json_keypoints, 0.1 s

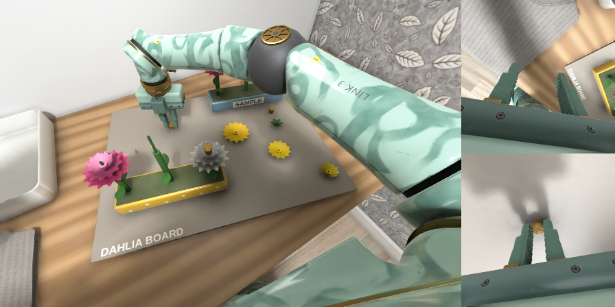R 647 -33 812, 0 0 -100, -38 -92 0, 17. L 340 343 1031, 0 0 -100, 61 -79 0, 52. Base. Head -24 54. Camera 196 -29 1225, 54 -24 -81, -41 -91 0
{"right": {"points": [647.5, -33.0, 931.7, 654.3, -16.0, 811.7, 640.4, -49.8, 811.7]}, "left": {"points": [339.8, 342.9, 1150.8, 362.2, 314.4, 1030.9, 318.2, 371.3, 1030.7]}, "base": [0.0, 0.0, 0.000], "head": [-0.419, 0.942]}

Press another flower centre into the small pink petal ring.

{"right": {"points": [643.6, -30.2, 947.7, 647.3, -20.9, 827.7, 639.7, -39.4, 827.7]}, "left": {"points": [339.9, 342.7, 1150.8, 362.2, 314.3, 1030.9, 318.3, 371.1, 1030.8]}, "base": [0.1, 0.1, 0.000], "head": [-0.416, 0.941]}
